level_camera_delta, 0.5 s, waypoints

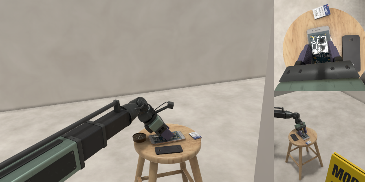R 93 529 926, 63 76 12, 19 0 -98, 51. Camera 1009, -2 33 94, 100 7 0

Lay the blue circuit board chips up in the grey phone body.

R500500500500500500513
